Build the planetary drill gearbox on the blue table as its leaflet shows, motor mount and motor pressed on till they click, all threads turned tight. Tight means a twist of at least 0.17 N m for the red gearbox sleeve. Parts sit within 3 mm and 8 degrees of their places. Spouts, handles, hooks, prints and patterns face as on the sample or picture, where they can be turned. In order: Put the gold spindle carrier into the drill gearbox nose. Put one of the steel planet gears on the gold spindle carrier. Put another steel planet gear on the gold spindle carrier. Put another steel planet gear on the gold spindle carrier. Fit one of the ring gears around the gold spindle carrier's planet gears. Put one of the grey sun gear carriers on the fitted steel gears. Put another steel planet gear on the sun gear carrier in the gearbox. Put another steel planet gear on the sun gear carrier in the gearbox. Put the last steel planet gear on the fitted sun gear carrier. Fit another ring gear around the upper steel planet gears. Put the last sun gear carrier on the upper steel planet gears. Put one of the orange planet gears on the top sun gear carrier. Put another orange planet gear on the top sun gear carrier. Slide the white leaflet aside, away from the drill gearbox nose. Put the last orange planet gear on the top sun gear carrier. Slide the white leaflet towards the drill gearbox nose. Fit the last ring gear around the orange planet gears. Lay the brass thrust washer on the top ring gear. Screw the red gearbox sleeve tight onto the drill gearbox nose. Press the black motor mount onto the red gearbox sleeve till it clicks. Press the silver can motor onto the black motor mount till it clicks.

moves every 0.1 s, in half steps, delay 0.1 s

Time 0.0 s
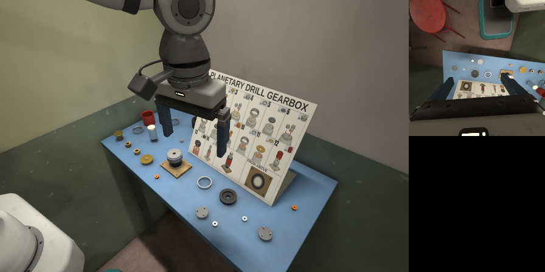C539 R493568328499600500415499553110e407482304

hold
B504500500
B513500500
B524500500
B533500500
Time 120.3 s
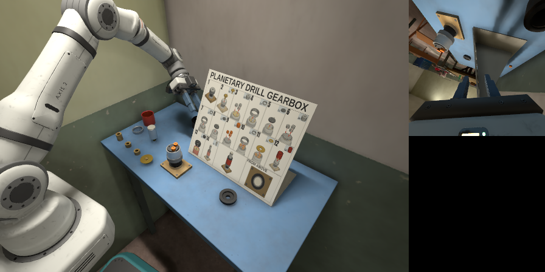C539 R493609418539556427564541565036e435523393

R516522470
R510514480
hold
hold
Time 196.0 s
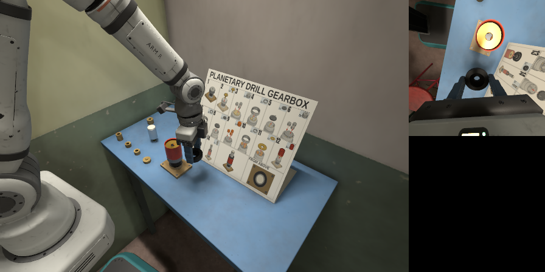C539 R489619372500600499534500594054e436490341

R436446553500466500500
R443458548501466503500
R457482537501464503500
R467506527500466500500
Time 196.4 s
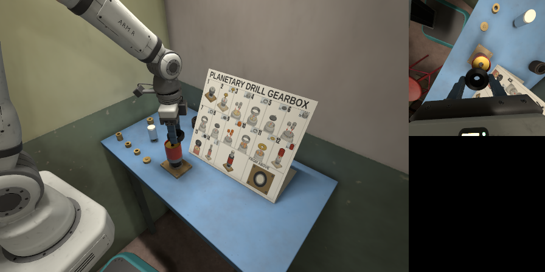C539 R474608385500600499506501600054e424485340

R482522515500476500500
R492526505500488500500
R500520500
R500512500
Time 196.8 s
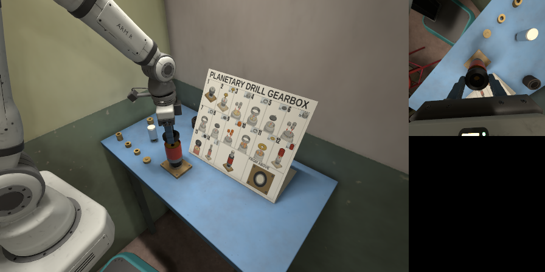C539 R471612387500600499490501600054e424486342

R500510500
R500508500
R500506500
R500502500
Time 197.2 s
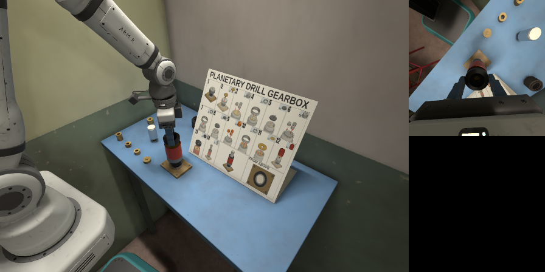C539 R471614387500600499491501600054e425487344

hold
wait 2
R500504500
R500510500
R500518500
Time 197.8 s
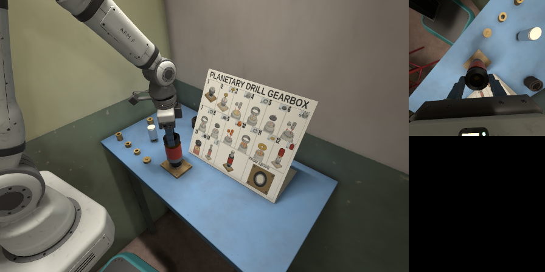C539 R471614387500600499491501600054e425487344

R498520499
R498520499
R500518500
R498516499
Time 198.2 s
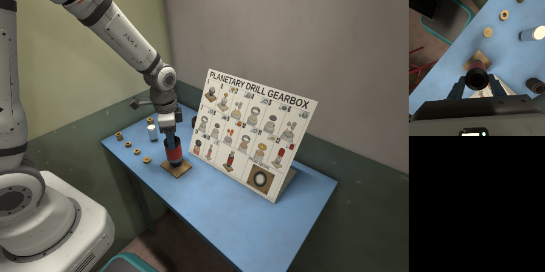C539 R471618387501600499491501600054e427488346

R498520499
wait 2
R498514499
R498508499
R498502499
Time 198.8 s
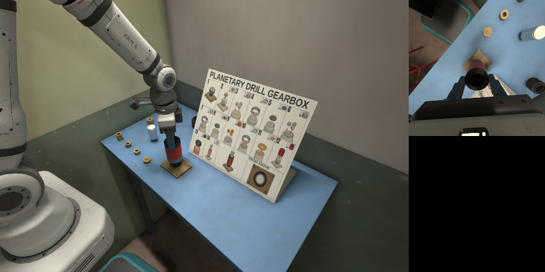C539 R471618387501600500491500600054e427488346

R498498499
R498496499
hold
hold
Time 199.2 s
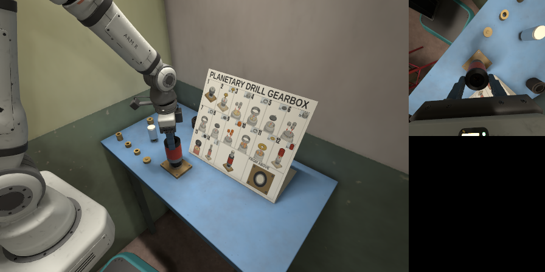C539 R471618387501600500491500600054e427488346

R500498500500500500500
hold
hold
hold
R498500499500500500512
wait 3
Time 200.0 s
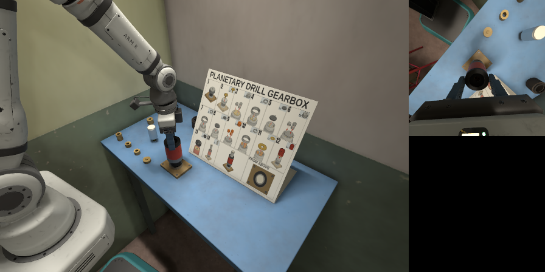C539 R471618387501600500491500600055e427488346

R500494500
R500482500
R498470503
R493458512
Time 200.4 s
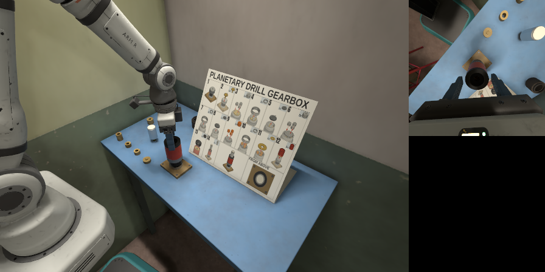C539 R471616387501600500491500600066e426487345

R482460526499498502500
R466482549
R454504568500500500478
R447516578
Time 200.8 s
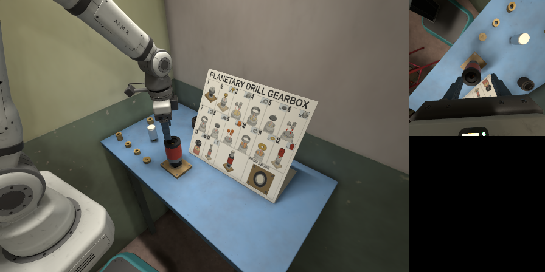C539 R467610393500600499490501599066e422486344

R442520582
R441522583502500501500
R442522584
R446524579
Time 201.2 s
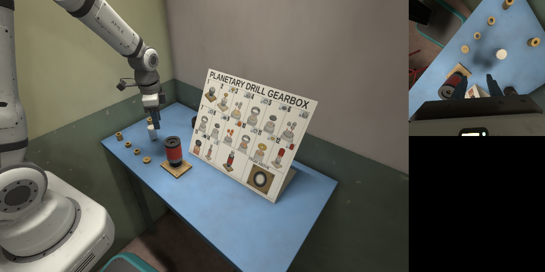C539 R455614410501600499490501599044e421489354

R452530569
R467538548
R481542528
R491534511
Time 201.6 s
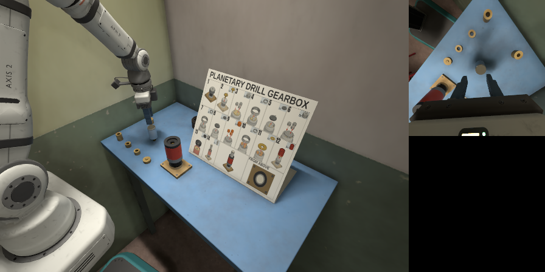C539 R446619424501600499490501599044e419494366

R498520503
hold
R501502498
hold
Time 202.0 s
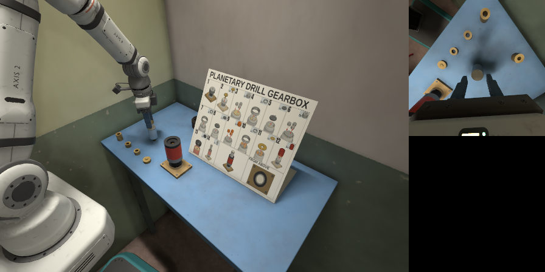C539 R444625426500600500490500599044e420496369

hold
hold
R500508500
R499518502
R499528502
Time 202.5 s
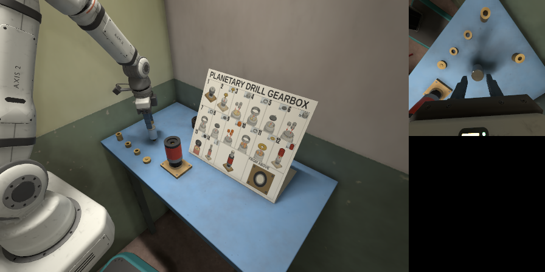C539 R444626426500600500490500599044e420497370

R501532503
R500532500
R500528500
R500522500
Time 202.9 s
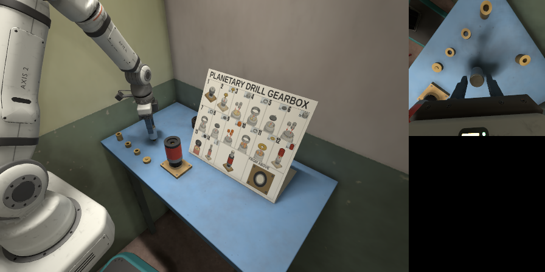C539 R444632427500600500490500600044e422500374

R500516500
R500508500
hold
hold
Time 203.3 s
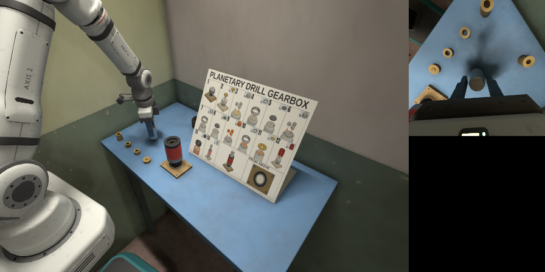C539 R444636427500600500490500600044e423502376

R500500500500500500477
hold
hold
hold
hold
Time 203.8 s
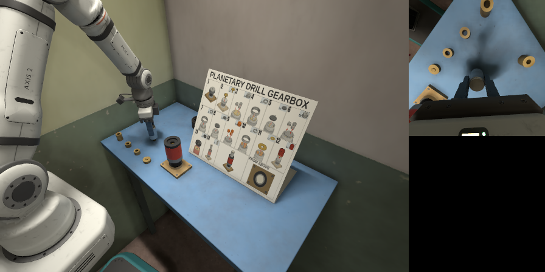C539 R444636427500600500490500600033e423502376

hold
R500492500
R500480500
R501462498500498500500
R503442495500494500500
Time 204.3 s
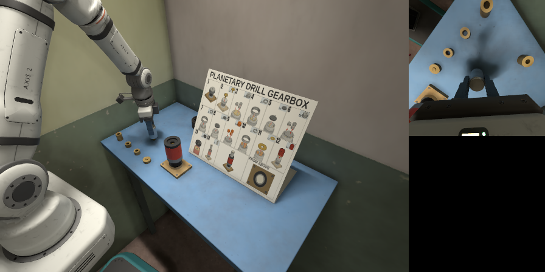C539 R444634427500600500490500600033e422501375

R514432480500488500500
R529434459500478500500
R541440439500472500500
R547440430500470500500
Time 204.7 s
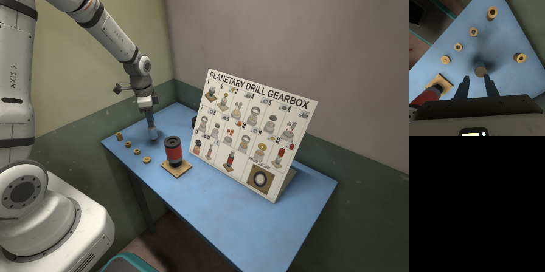C539 R447621422500600500481500598031e421494365

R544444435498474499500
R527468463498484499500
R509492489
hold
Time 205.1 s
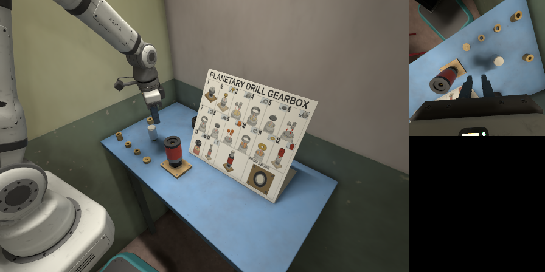C539 R455611410500600500464500593021e420488352

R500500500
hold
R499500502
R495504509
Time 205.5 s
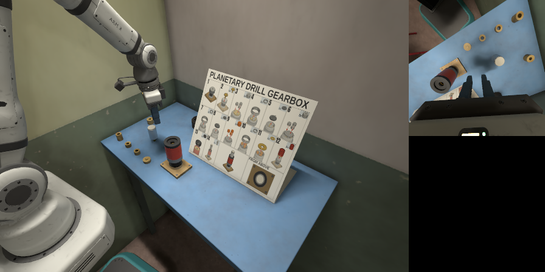C539 R456611410500600500463500593021e420488352

R488510516500500500523
R479522532
R469530544
R463536555
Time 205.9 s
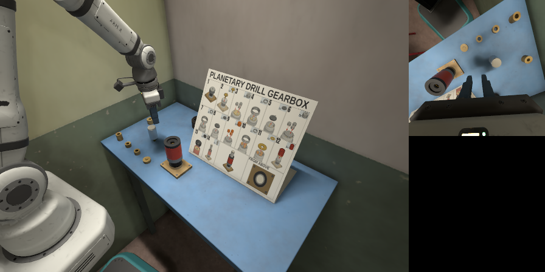C539 R454612413500600500463500593021e420490356

R463536555
R470536543
R481532528
R489524514
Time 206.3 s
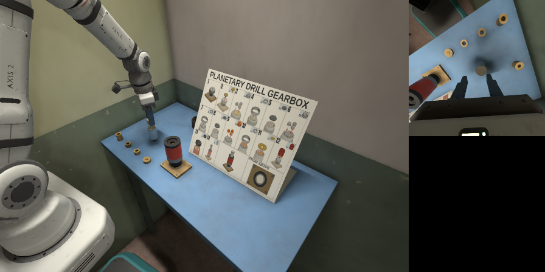C539 R446621424501600499463501593044e420494366

R497516505
R500508500
hold
hold
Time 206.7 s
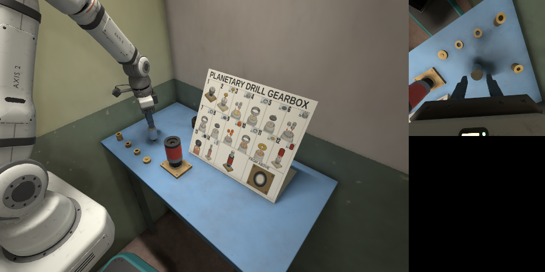C539 R445625426501600499463501593044e420497370

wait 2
R500508500
R500518500
R500528500
R500532500
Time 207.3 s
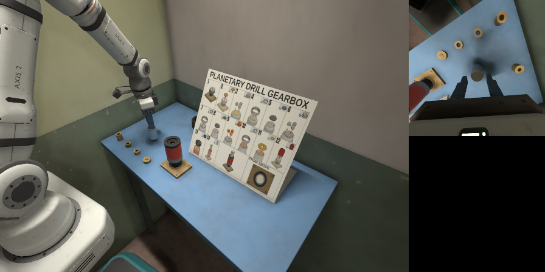C539 R445627426500600499463501593044e421497371

R498532499
R498528499
R500522500
R500516500
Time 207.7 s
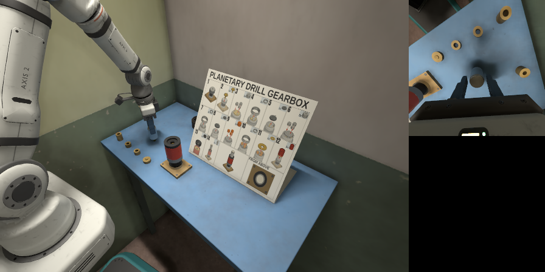C539 R445633426500600499463501593044e422500375

R500508500
hold
hold
R500500500500500500477
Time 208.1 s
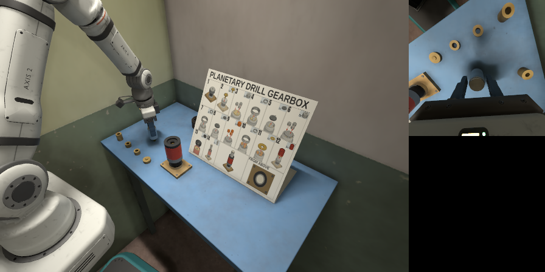C539 R445636426500600500463501593044e423502376

hold
hold
hold
hold
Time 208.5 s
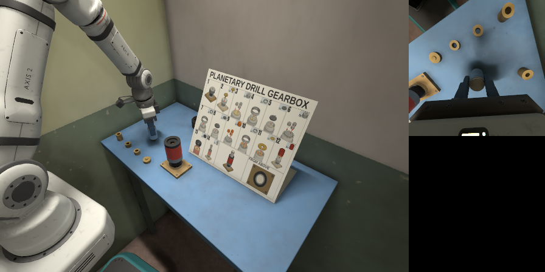C539 R445636426500600500463501593033e423502376

hold
R500492500
R500482500
R501462498500498500500
R503440495500496500500
R514430480500492500500
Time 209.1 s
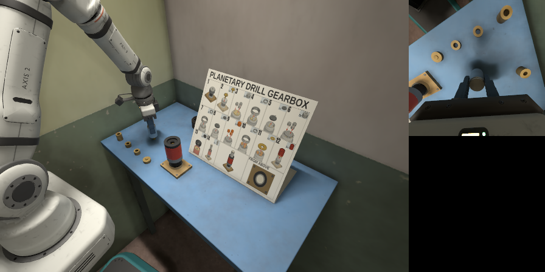C539 R445632426500600499463501593033e422500374

R527434458500488500500
R540438440500484500500
R548438431500482500500
R549438427500482500500
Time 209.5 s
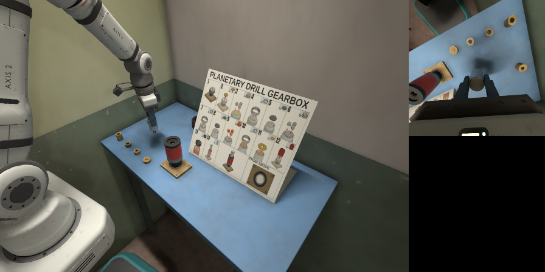C539 R450618419500600500455500589033e420492361

R550438428498482499500
R549438429498482499500
R549438429498482499500
R546442432498484499500
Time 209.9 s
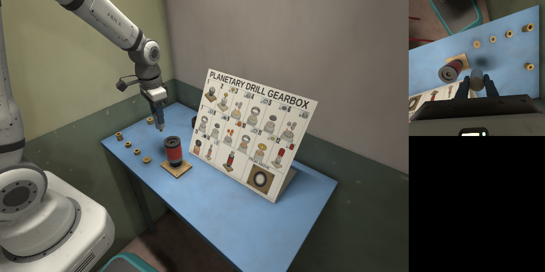C539 R460605403500600500444500583033e419486346

R540450440498484499500
R533470452500482500500
R526496464500482500500
R516516477498486499500
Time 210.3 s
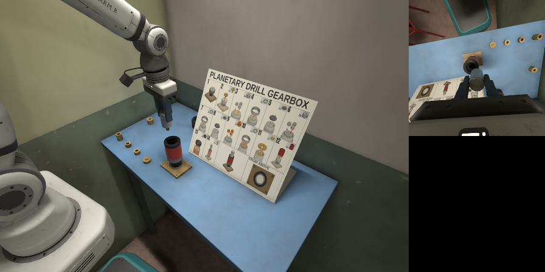C539 R469595391500600500434500575033e416483335

R508522491498492499500
R501520498
R501516498
R500510500
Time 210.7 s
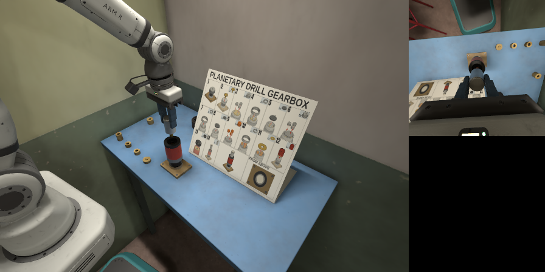C539 R471599387500600500429501570033e418483336

R500508500
hold
R500502500
hold
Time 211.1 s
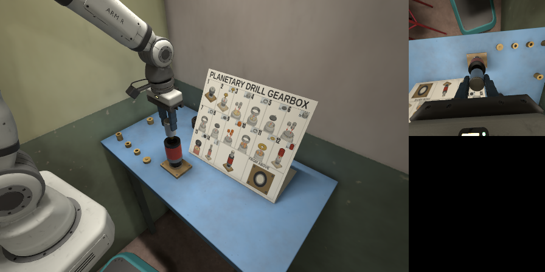C539 R471602387501600500429501570033e419484337

hold
hold
hold
R499504497
R498510496
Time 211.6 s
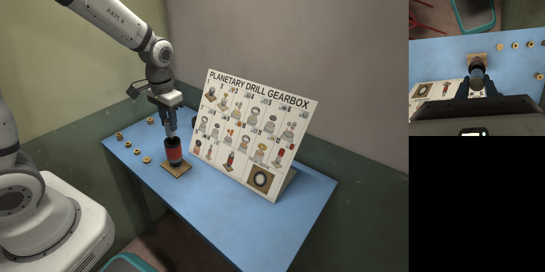C539 R471602387501600500429501570033e419484337

R498518496
R498522499
R500524500
R500522500
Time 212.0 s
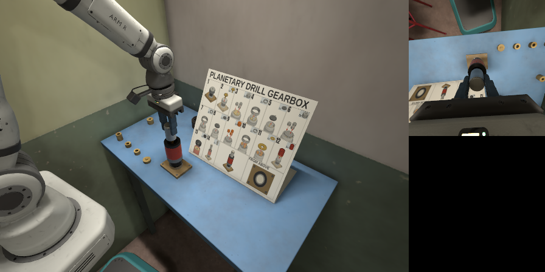C539 R471606387501600500429501570033e420484339

R500520500
R500518500
R500516500
R499516497
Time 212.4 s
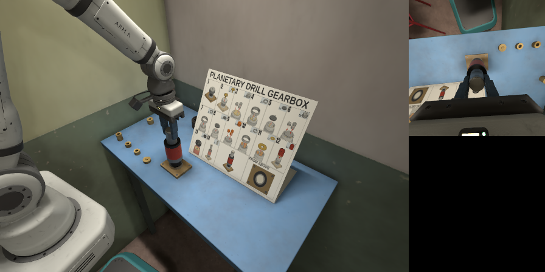C539 R471610387501600500429501570033e423485341

R499516497
R499520497
hold
hold
R499514497
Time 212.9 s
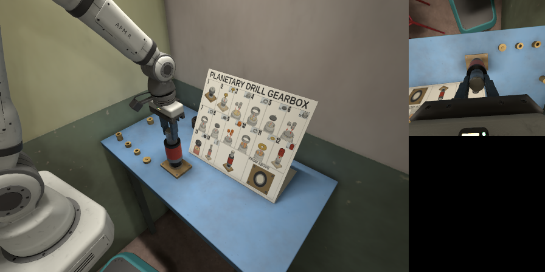C539 R471611387501600500429500570033e423486342

R499508497
R499502497
R499498497
R499496497
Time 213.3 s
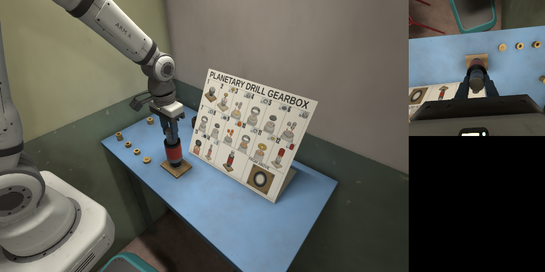C539 R471611387500600500429500570032e423486342

hold
hold
R500498500500500500500
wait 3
R498500499500500500511
hold
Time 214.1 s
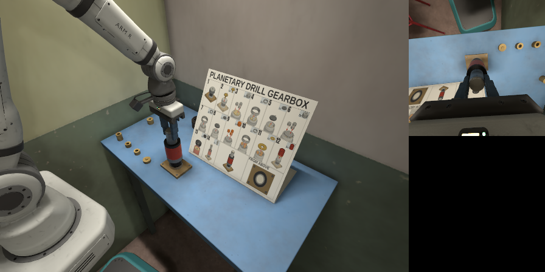C539 R471611387500600500429500570032e423486342

hold
hold
R501496498
R501486498
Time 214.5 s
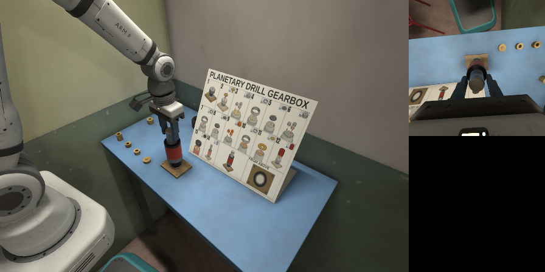C539 R471611387500600500429500570043e423486342

R500470500500498500536
R498450499
R500440500
R498442499
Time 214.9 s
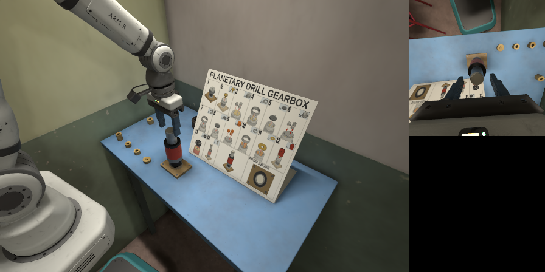C539 R471603387500600500428500570066e420484338

R500452500
R500468500
R500482500
hold
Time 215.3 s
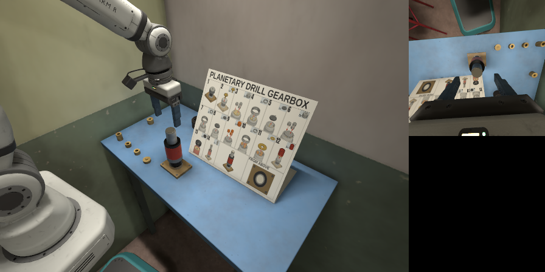C539 R470594387500600500428500570079e415482334

hold
R500500500
hold
hold
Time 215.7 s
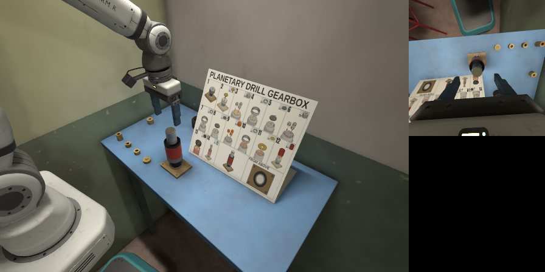C539 R470593387500600500428500570079e415482333

hold
hold
hold
hold
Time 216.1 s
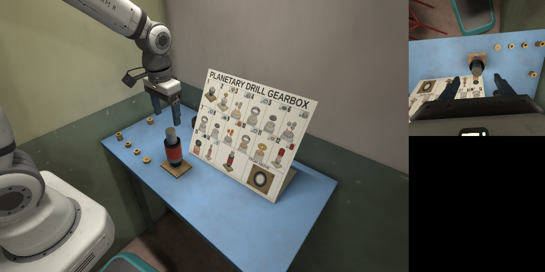C539 R470593387500600500428500570079e415482333

done
